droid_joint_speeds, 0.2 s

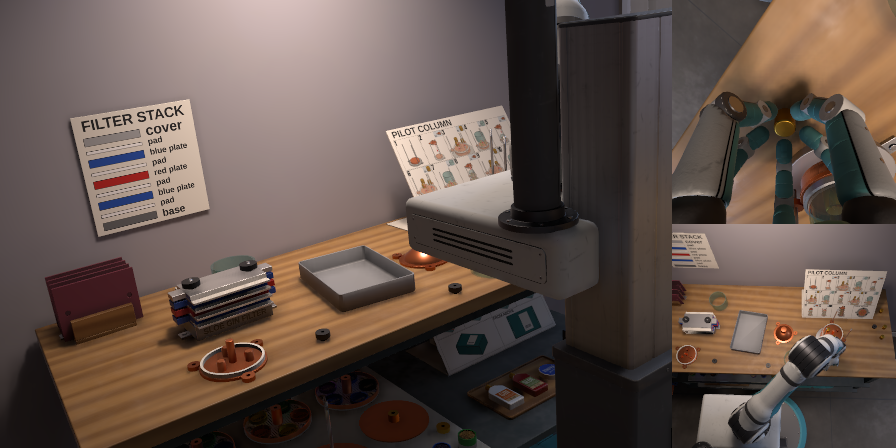R joints 46 42 112 0 27 -35, 390 -348 28, 0 0 -100, 98 -20 -1, 33, tips 0 -24 146, 23 -7 146, 15 20 146, -14 20 146, -23 -7 146. Torso joints 741. Base. Camera -559 731 515, 84 -47 -28, -51 -85 -12

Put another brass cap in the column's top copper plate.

[0.00, 0.05, -0.02, 0.00, -0.04, 0.00, 0.79, 0.000, 0.000, 0.000, 0.000, 0.000, 0.000, 0.000, 0.000, 0.000, 0.000, 0.000, 0.000, 0.000, 0.000, 0.000, 0.000, 0.000, 0.000, 0.00]
